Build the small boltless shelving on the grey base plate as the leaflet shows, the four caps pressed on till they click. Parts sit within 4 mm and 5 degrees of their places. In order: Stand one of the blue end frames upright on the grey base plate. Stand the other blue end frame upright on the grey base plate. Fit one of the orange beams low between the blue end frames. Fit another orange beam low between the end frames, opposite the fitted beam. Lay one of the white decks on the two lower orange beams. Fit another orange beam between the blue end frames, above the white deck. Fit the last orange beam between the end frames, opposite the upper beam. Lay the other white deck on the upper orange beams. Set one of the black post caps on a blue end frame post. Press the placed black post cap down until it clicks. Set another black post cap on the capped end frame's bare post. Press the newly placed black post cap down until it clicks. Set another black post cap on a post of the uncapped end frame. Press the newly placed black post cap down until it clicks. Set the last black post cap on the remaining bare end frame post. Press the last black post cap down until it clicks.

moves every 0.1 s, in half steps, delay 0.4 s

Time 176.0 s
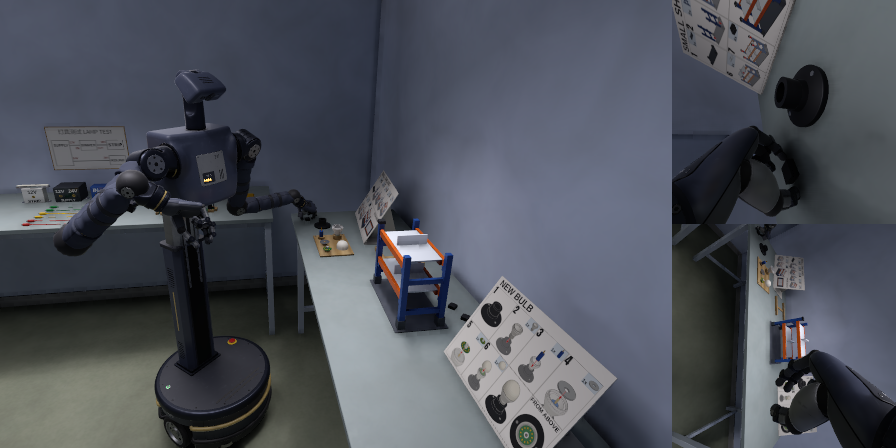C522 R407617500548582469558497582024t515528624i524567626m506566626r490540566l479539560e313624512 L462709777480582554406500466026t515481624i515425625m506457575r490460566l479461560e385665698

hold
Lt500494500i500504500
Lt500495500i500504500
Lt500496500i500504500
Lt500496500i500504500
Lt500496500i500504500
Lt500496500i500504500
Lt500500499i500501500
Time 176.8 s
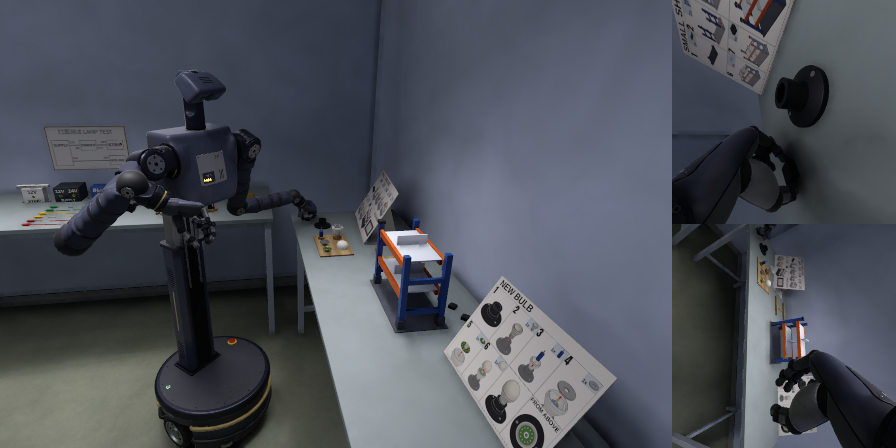C522 R407617500548582469557497582024t515528624i524567626m506566626r490540566l479539560e313624512 L463709777480582554406500466015t515473624i515431625m506457574r490460566l479461560e385665698

Lt501494498i501507498m500500499r500500499l500500499
Lt501487496i501513496m500500497r500500497l500500497
Lt502483495i502516495
L500488500m500500497r500500497
L500468500m500500497r500500497l501499497
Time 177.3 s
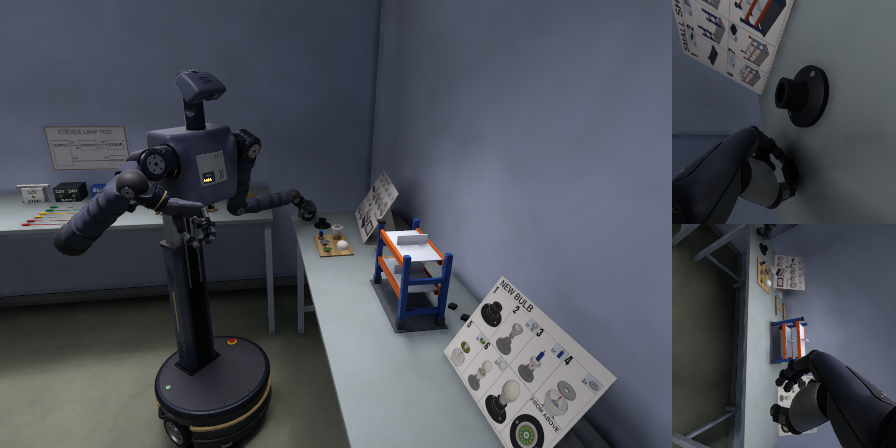C522 R407617500548582469558497582024t515528624i524567626m506566626r490540566l479539560e313624512 L462709777480582554406500466011t515471624i516434625m506457574r490460565l479461559e385665698

L502450496500502500500m500500497
L505436487499506498500m500500497r500500497
L511432475498512497500m500500497r500499497l500500498
L519436462496518498500
L531444446496524498500t501485495m500500497r500499498l500500498
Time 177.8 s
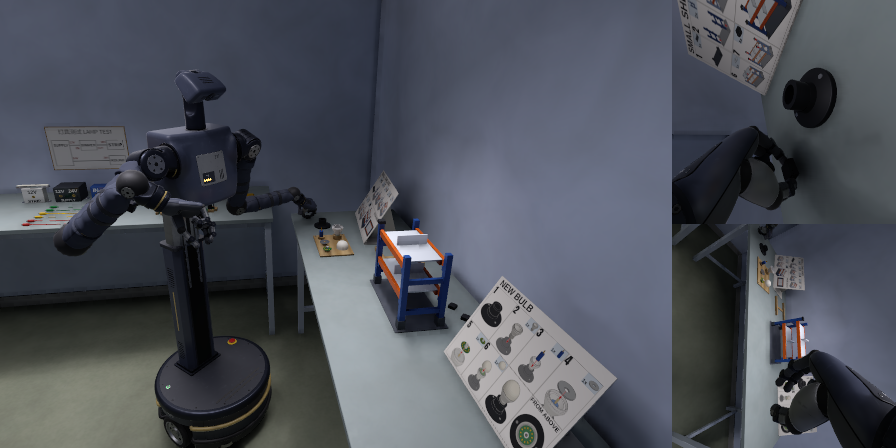C522 R407617500548582469558497582024t515528624i524567626m506566626r490540566l479539560e313624512 L463701776481582554405500468009t515470624i515434625m506457569r490460561l479460555e383664700

L541450434494526499500
L550456425494524502500m500500497r500499498l500499498
L555460422495524503500e527504510
L555462419496524505500
L557464418496524505500t501485496m500499499r499498499l500499500
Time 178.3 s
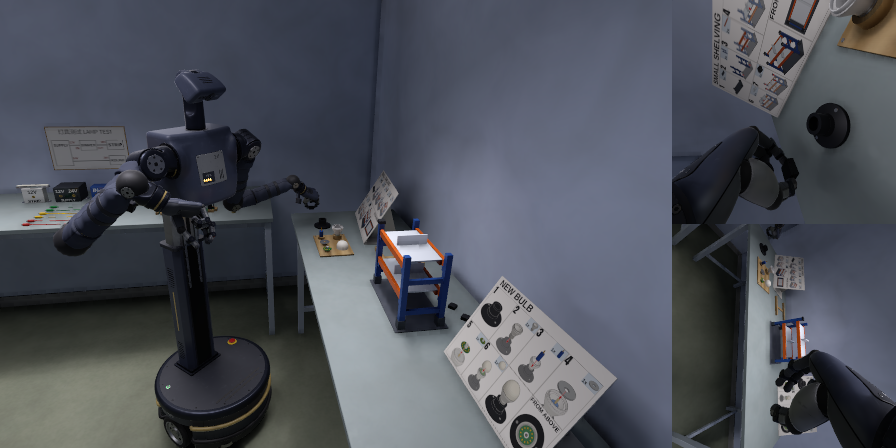C522 R407617500548582469558497582024t515528624i524567626m506566626r490540566l479539560e313624512 L470686764493584554401501485009t515470624i515434625m507456565r490459558l479460552e379661704

L557466418495524503500
L557466418495522503500
L555466419496522505500
L557466418498524504500
L557468418497524502500
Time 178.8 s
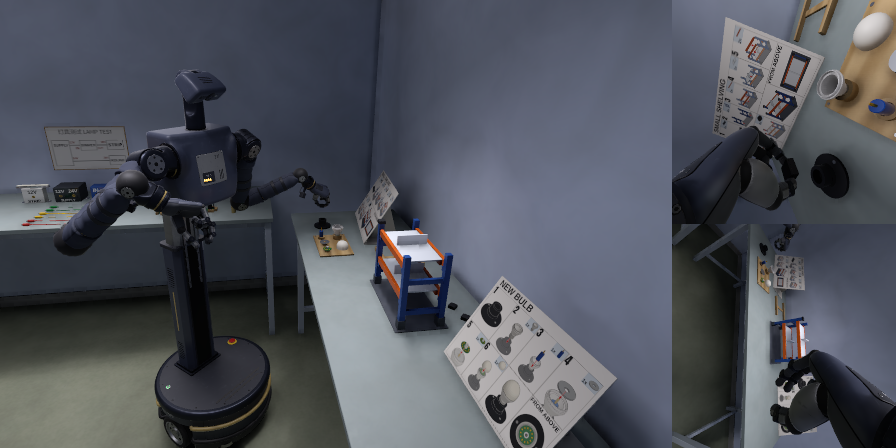C522 R407617500548582469558497582024t515528624i524567626m506566626r490540566l479539560e313624512 L486676742501586551400497508010t515470624i515434625m507456563r490457556l478458551e389662708

L557468418496524501500
L557468418497526500500
L557468418499526498500
L556468421499526498500
L556468421499526498500e572490488
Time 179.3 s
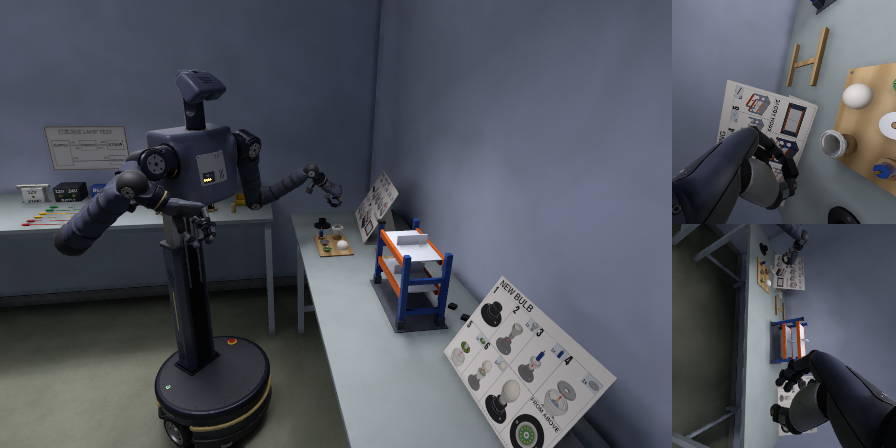C522 R407617500548582469558497582024t515528624i524567626m506566626r490540566l479539560e313624512 L503666716511587548405494532010t515470624i515434625m507456563r490457556l478458551e407662711

L557468418498528497500
L557468418499528496500
L557468418499528496500
L555470419498528494500
L556470421498528494500
